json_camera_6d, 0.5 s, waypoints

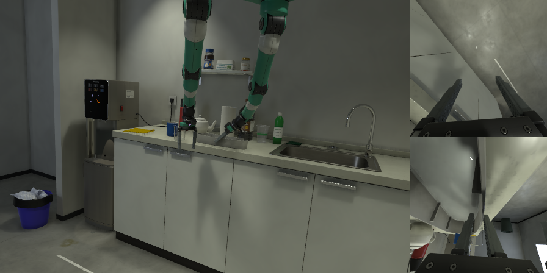R 77 25 1719, -68 60 42, -44 12 -89, 22. L -103 58 1535, -6 98 17, -86 3 -51, 80. Base. Camera 1242, 6 -98 -17
{"right": {"position": [0.077, 0.025, 1.719], "rotation": [0.582, 0.792, -0.185, -0.444, 0.120, -0.888], "gripper": 0.022}, "left": {"position": [-0.103, 0.058, 1.535], "rotation": [0.508, 0.175, -0.843, -0.859, 0.031, -0.511], "gripper": 0.080}, "base": [0.000, 0.000, 0.000]}

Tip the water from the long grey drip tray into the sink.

{"right": {"position": [0.080, 0.031, 1.718], "rotation": [0.590, 0.786, -0.185, -0.445, 0.126, -0.887], "gripper": 0.000}, "left": {"position": [-0.103, 0.058, 1.535], "rotation": [0.509, 0.174, -0.843, -0.859, 0.031, -0.512], "gripper": 0.080}, "base": [0.000, 0.000, 0.000]}
